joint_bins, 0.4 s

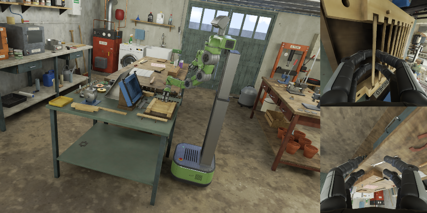R joints 75 -21 71 79 142 133 21, 240 -621 254, 27 -33 -91, 77 64 0, 48, tips 18 -32 147, 18 32 146, -18 32 146, -18 -32 146. L joints -42 11 26 49 82 152 63, 423 64 40, 0 70 -71, 0 71 70, 1, tips 18 8 145, 18 -8 146, -18 -8 146, -18 8 146. Torso joints 774. Base. Camera 148 2055 833, 14 -91 -39, -97 -21 14

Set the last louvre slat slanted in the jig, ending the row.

128 128 128 128 128 128 128 98 128 128 128 128 128 128 128 128 128 128 128 128 128 128 128 128 128 128 128 25 128 146 134 128 105 137 128 106 136 128 152 137 128 128 128 128
